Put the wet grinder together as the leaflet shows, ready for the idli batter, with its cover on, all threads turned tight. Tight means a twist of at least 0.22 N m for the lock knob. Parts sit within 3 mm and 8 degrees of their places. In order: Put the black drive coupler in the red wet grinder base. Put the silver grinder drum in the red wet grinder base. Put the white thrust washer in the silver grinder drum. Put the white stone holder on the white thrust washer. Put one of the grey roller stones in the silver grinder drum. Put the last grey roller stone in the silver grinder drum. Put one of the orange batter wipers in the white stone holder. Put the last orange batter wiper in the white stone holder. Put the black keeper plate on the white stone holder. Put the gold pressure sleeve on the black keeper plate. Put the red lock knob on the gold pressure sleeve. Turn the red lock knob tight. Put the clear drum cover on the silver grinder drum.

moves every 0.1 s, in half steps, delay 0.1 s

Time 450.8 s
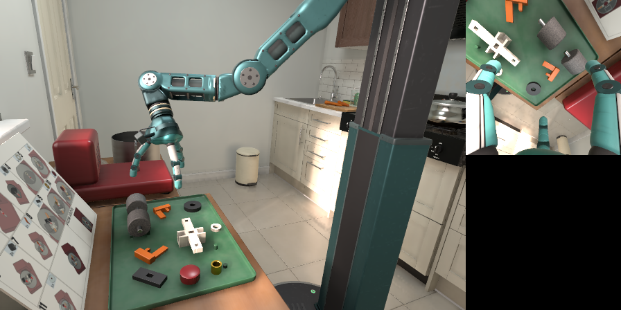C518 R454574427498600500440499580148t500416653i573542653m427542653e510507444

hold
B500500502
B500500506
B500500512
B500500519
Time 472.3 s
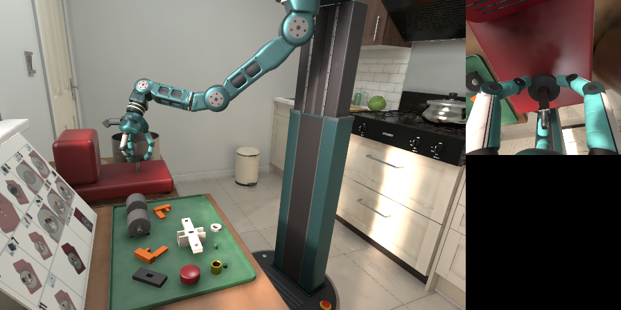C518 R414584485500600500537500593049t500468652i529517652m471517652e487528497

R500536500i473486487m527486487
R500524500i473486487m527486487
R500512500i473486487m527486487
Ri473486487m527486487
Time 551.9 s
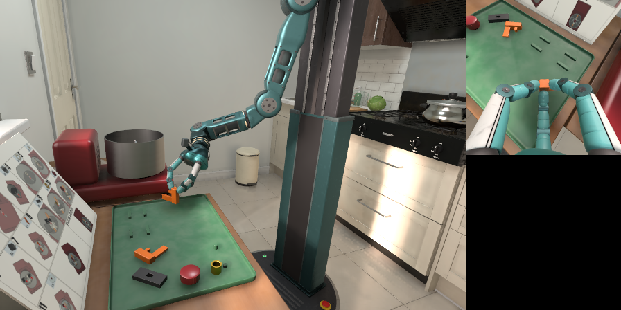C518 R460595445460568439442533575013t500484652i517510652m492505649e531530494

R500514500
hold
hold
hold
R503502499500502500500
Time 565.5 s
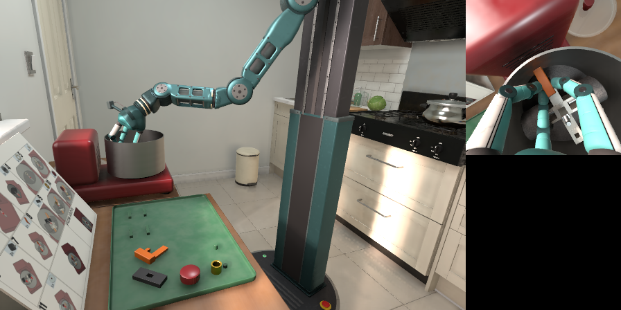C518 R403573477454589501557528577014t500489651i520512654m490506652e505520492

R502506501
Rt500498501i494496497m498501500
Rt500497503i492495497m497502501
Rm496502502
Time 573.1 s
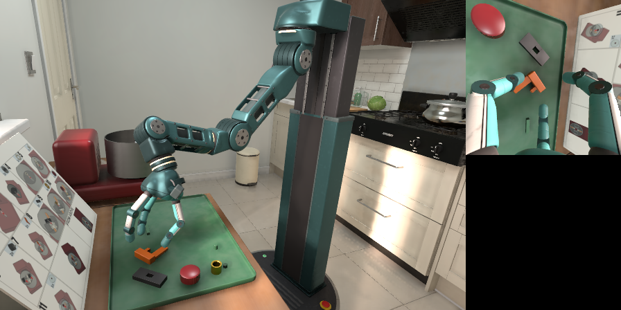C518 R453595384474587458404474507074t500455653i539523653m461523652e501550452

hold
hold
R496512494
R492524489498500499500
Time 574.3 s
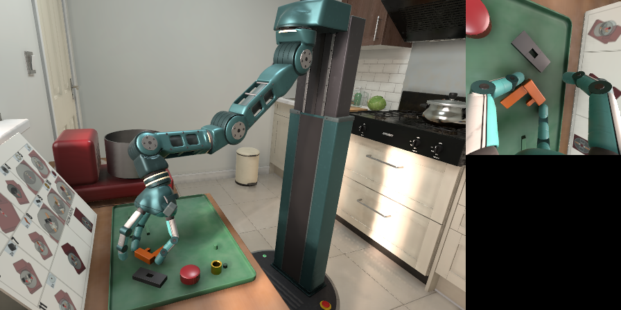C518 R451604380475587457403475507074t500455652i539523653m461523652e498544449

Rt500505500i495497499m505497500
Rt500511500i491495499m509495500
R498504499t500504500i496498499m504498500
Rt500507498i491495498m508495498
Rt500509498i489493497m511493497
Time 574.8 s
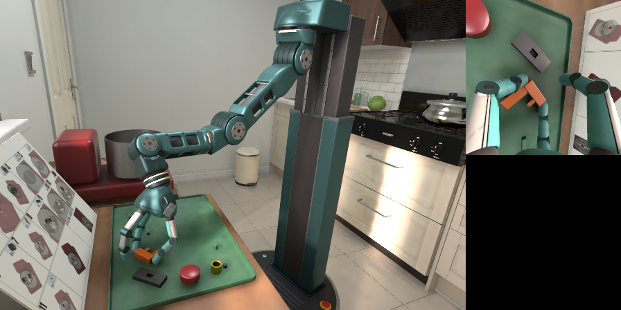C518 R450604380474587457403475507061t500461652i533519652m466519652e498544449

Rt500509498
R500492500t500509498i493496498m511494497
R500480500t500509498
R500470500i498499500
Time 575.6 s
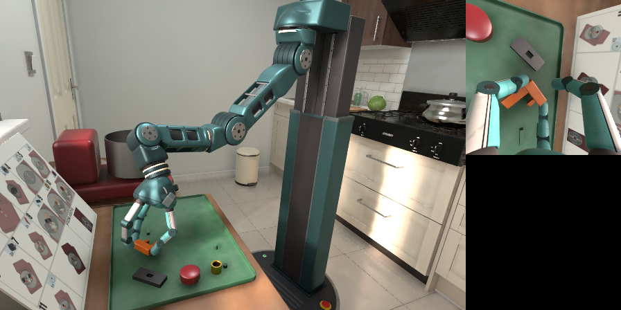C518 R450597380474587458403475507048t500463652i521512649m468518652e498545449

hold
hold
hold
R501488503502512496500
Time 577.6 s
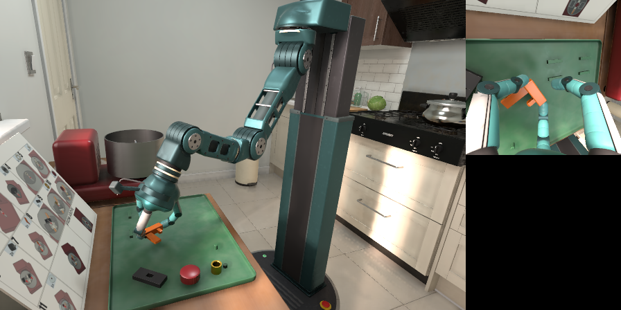C518 R451598398467589532529478593048t500463652i521512649m468518652e514556448

R501526503501506503500
R502516501
hold
R500502500500500500500
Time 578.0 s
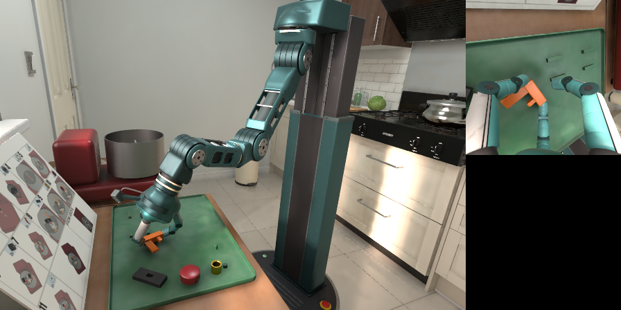C518 R451602399467588534534478591048t500463652i521512649m468518652e515556448

hold
hold
R499502502
R499506502500502500500
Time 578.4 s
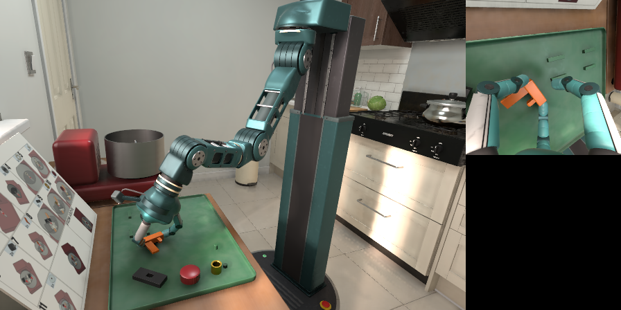C518 R451603399467588534534478591048t500463652i521512649m468518652e515556448

R499510502
R500508500
hold
R500502500
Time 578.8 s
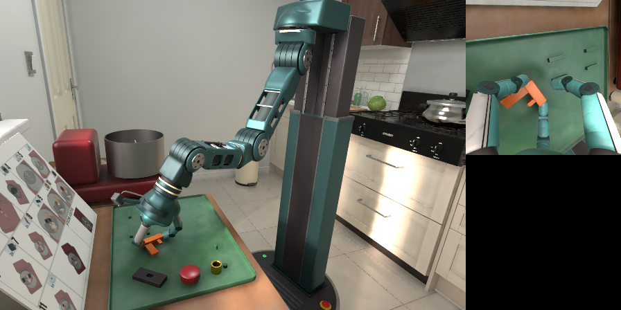C518 R451604399468588534535478591048t500463652i521512649m468518652e515556448

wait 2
Rt500507498m508495498
Rt500502500m503498500
Rt500499500m499500500
Rt500499500i501501500
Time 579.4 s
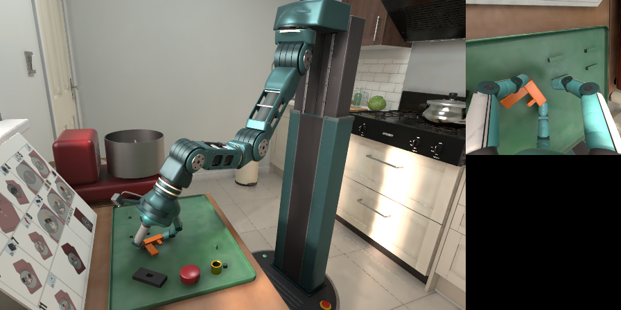C518 R451604399468588534535478591050t500462652i521512649m467519652e515556448

Rt500498499i502501500m499501499
Rt500498500i503502500m498501500
Rt500494500i508504501m495503500
Ri513508502m494504500
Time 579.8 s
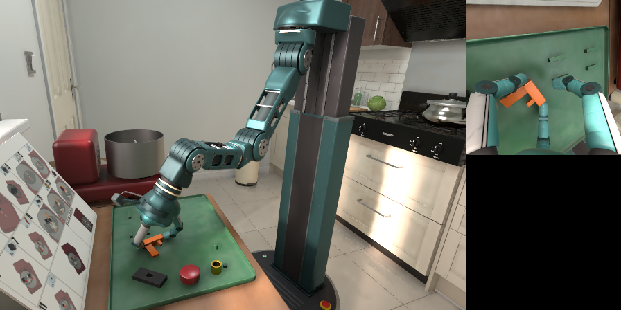C518 R451604399468588534535478591057t500459652i524514649m465520652e515556448

Rt500497500i513507502m496502500
Ri509505502m497502501
R500500500i505503501m497502501
hold
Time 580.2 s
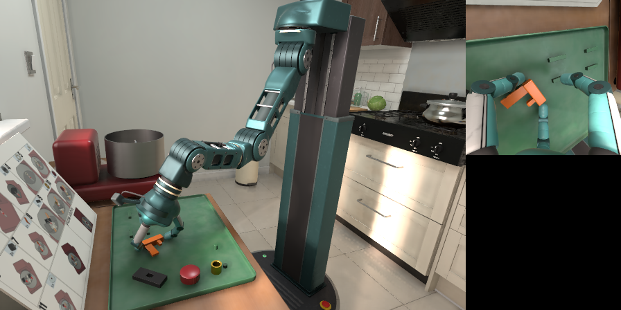C518 R451604399468588534535478591071t500456652i537521652m462522652e515556448

R502498501m497502501
R507484495
R513466486498498499500
R516444485496488498500m501499500
R518438491495474496500
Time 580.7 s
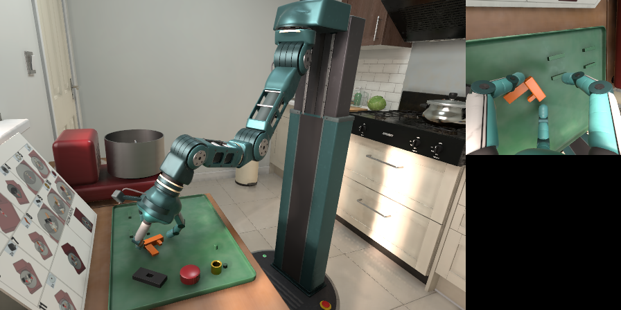C518 R453598397467589532532479592073t500456652i538522652m460523653e516556447

R515448501492454494500
R512466512490436493500m501499500
R510482520490426497500
R510490520492424503500
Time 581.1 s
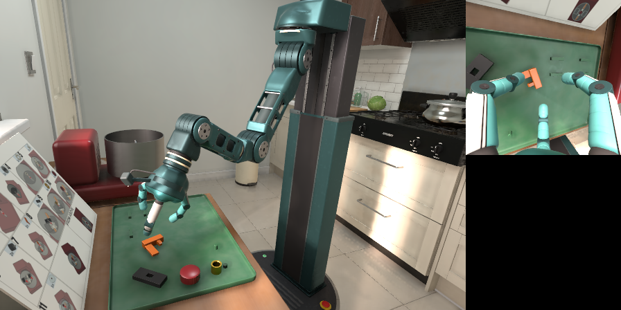C518 R456590397462591514497483599072t500456652i538522652m461523653e516561455

R513498520493424505500
R513504520495424511500
R513510520496426518500
R513514520496428522500
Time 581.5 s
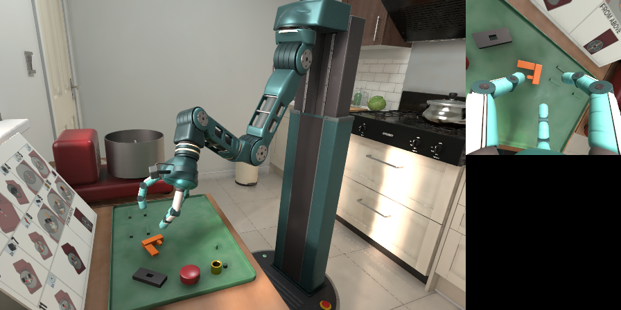C518 R458589401455588487447486583072t500456652i538522652m461522653e518567465

R511518519497434525500
R510522516498440528500
R508526511499450526500
R506526510500462522500
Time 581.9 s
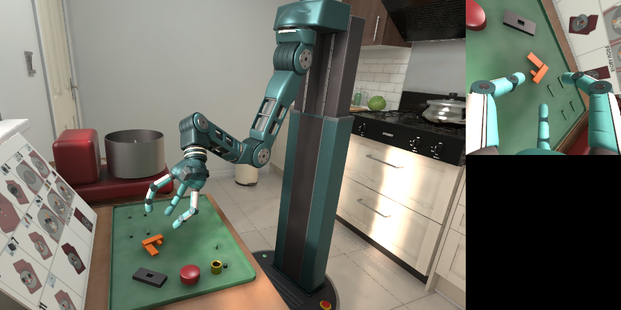C518 R461593404451579462418474552072t500456652i538522652m461522653e522571472

R504524506500478513500
R501518503501490507500
R500512500
hold
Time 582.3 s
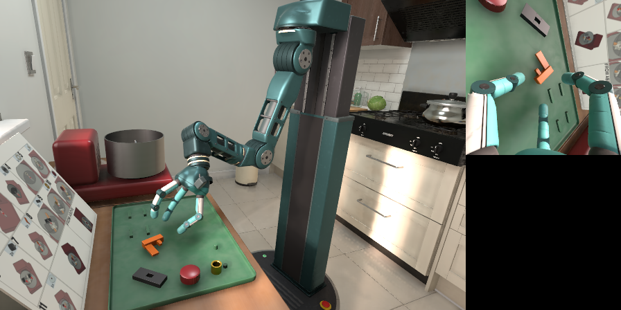C518 R461597404450574455415466539072t500456652i538522652m461522653e524572474

hold
hold
R492508494t500505501i496498501m505497500
R485520486498500499500t500511501i491495501m510494500
R480528481t500512500i490494500m511494499
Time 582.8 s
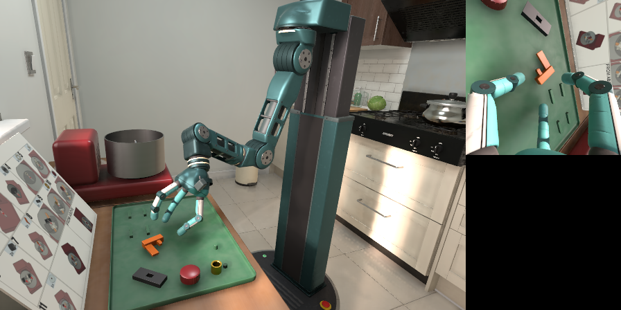C518 R460599403450574456415466540067t500459653i536521652m463521653e523571474

R482528482t500513500i489494500m511494500
R485522486t500503499i497498499m503498499
R489516490t500506498i493496498m507496498
R494510495t500504500i497498500m503498500
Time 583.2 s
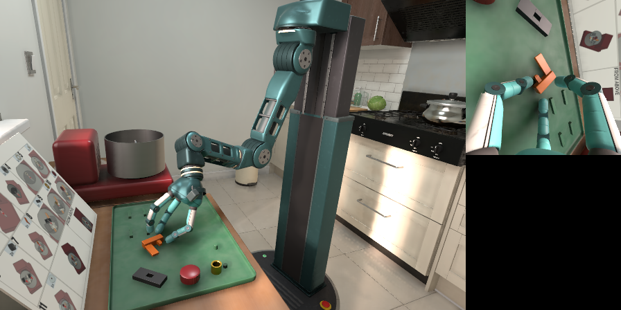C518 R457604400450574455414467540044t500471652i526515652m474515652e521570472

Rt500502500i498499500m502499500
Rt500504499i495497498m505497498
Rt500505498i493496497m507496497
Ri494496498
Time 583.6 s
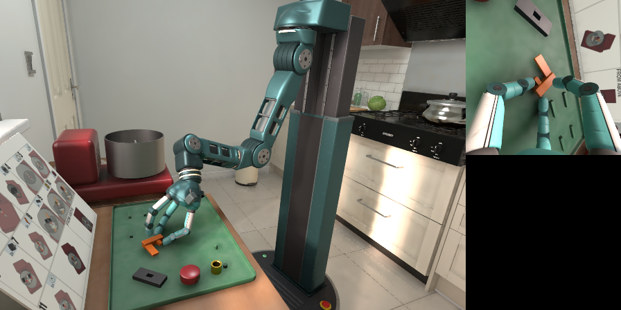C518 R456605400450574455414467540032t500476651i521512651m479512651e521570472

hold
Rt500500502i502501503m498501503
Rt500505502i498499503m502499503
Rt500498502i503501502m497502502
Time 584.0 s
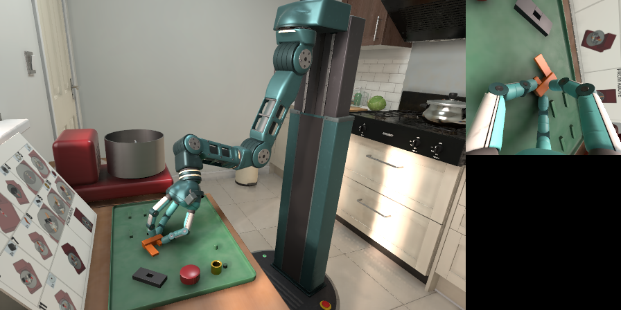C518 R456605400450574455414467540026t500479651i518511651m482511651e521570472

Rt500503499i495497498m505497498
Rt500505498i492495497m508495497
Ri492495497
hold
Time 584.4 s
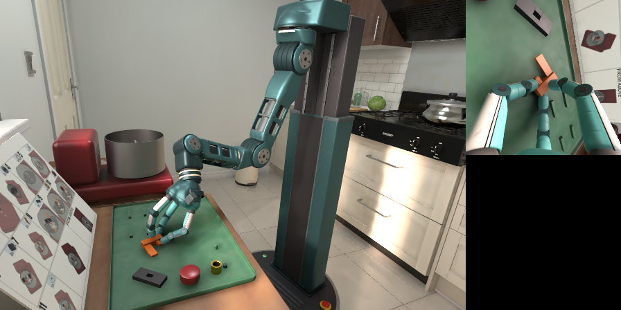C518 R456605400450574455414467540017t500482651i513507650m485509651e521570472

Rt500505498
R500492500
R500480500
R500470500
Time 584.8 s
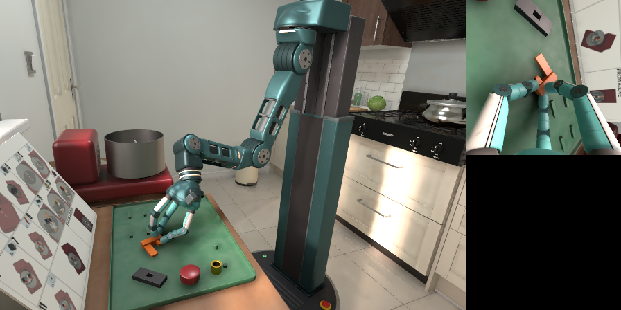C518 R456604400450574455414467540014t500482652i510506649m485509652e521570472

R498464499
R500468500
R500476500
R500486500
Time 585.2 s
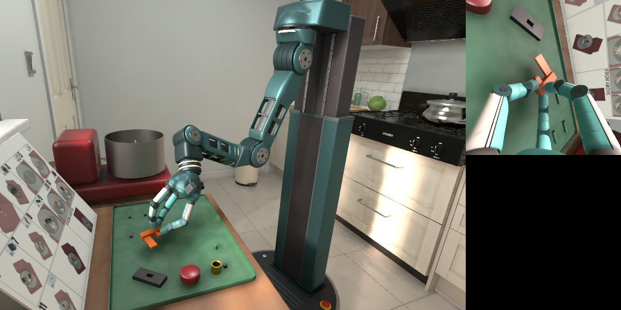C518 R456598400450574455414467540014t500482652i510506649m485509652e519569471

hold
hold
hold
R502488501499504488500
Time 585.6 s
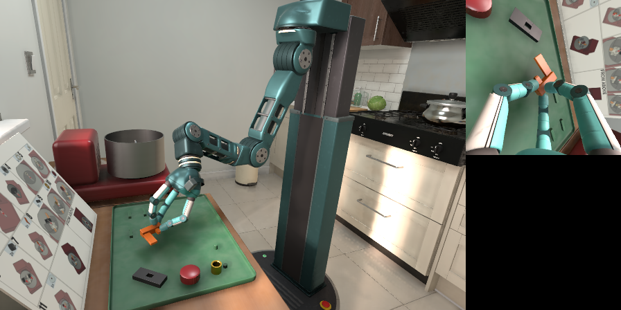C518 R456596400450574455414467540014t500482652i510506649m485509652e519569471

R503476504494510475500
R503468508491518458500
R508472511488526441500
R511474514490532433500
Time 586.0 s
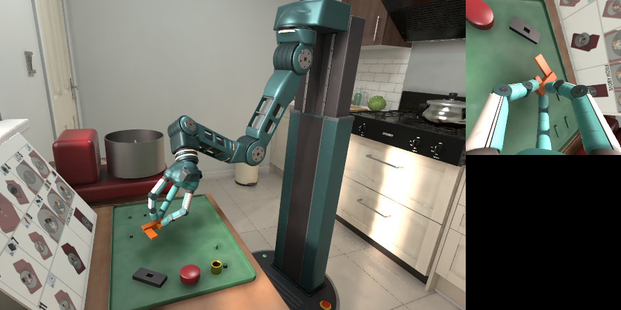C518 R457592401464582456414488549014t500482652i510506649m485509652e513566469

R515480516494534430500m506496497
R515486516496534429500
R516490517501536429500
R516494517505536429500
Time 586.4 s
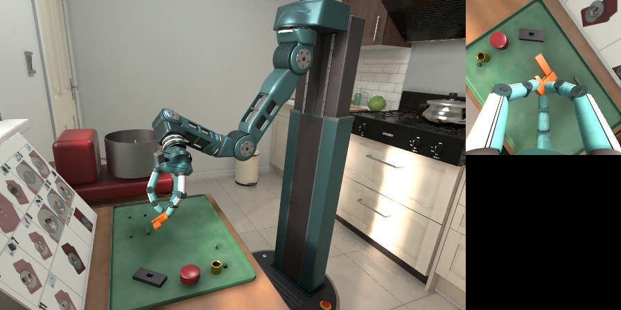C518 R461588404497590457433530568014t500482652i510506649m485509651e506562471

R516498517510536429500
R515502516513536431500
R515508516518534431500
R515514516522530435500
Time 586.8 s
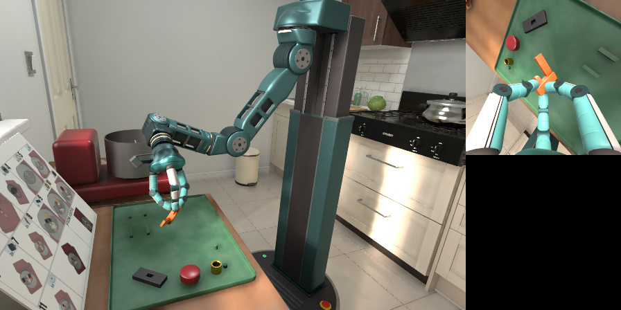C518 R466588407532586460475548584014t500482652i510506649m485509651e501560472

R512520512524528441500
R511528510521522452500
R505532507516516468500
R505532504508508484500
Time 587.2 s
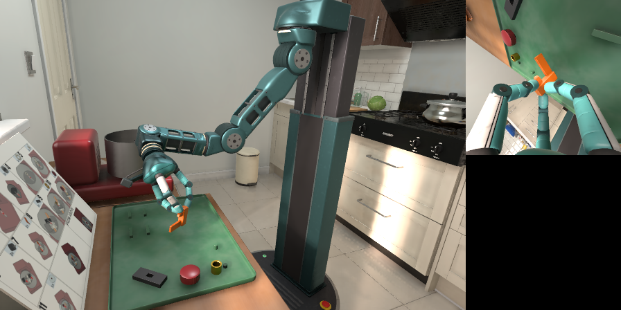C518 R469592410558574465509538592014t500482652i510506649m485509651e498557472

R502526501503502495500
R500516500
hold
hold
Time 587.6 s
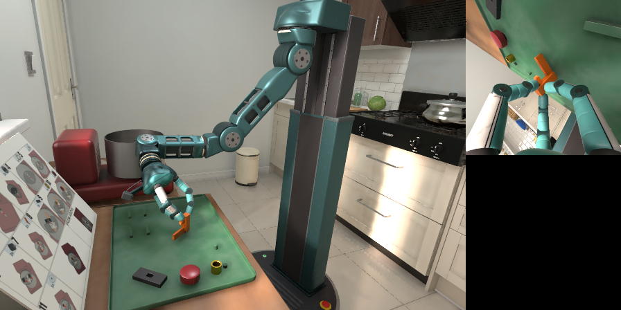C518 R469597410561571465512535593014t500482652i510506649m485509651e497557472

hold
R500502500
R500504500499500497500
R500504500498500495500
R500504500498500495500
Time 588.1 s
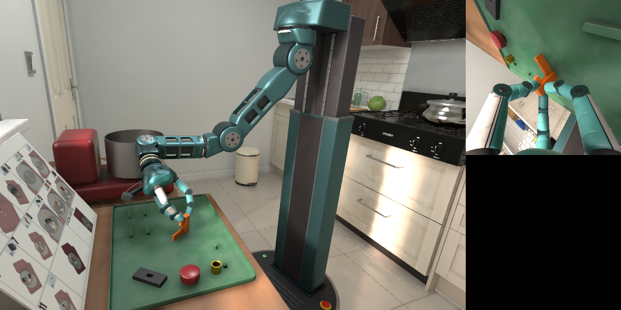C518 R469597410561571465512535593014t500482652i510506649m485509651e496556472

R500508500497498496500
R502510501
hold
hold
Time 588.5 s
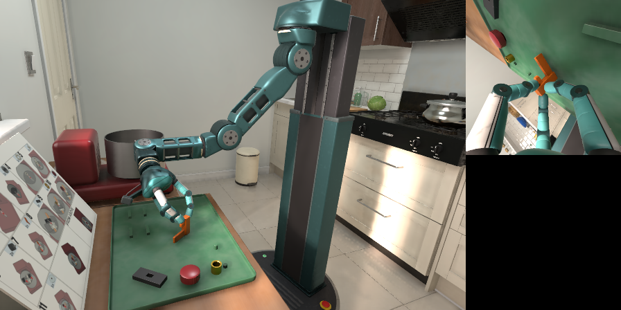C518 R469599410563569464512536592014t500482652i510506649m485509651e496555472

hold
Rt500502499m503498498
Rt500501500m501500500
Rt500499500i501501500m499501500
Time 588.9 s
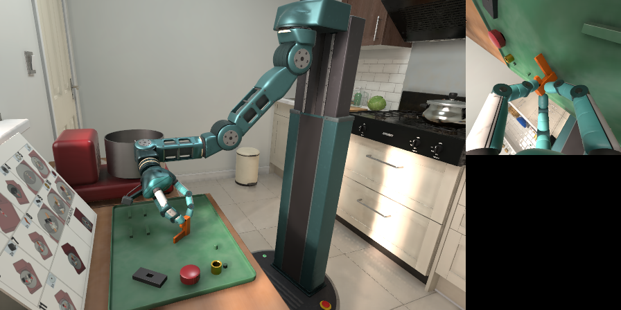C518 R469599410563569464512536592015t500482652i510506649m485509651e496555472

Rt500498500i502501500m499501500
Rt500498500i503502501m498501500
Rt500497500m498501500
Rt500493500i509505502m494504500
